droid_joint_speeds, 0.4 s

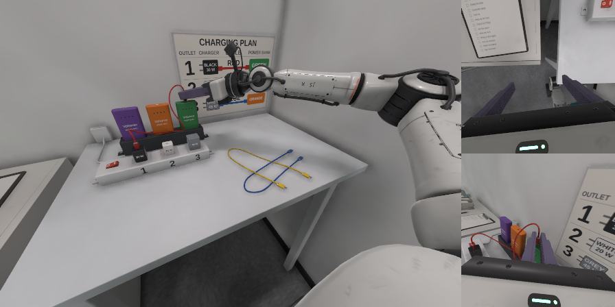R joints 120 58 -113 94 -65 16 -10, 673 -199 168, 79 57 -23, 58 -81 1, 11. L joints 139 51 -106 95 -57 110 -134, 400 281 135, 0 0 -100, 0 -100 0, 128. Torso joints 152. Base. Head -32 34. Camera 144 -47 290, 70 -44 -56, -53 -85 0

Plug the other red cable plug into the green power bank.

[-0.02, -0.01, -0.01, 0.00, -0.01, 0.02, 0.00, 1.00, 0.00, 0.00, 0.00, 0.00, 0.00, 0.00, 0.00, 0.00, 0.000, 0.000, 0.000, 0.000, 0.00, 0.00]
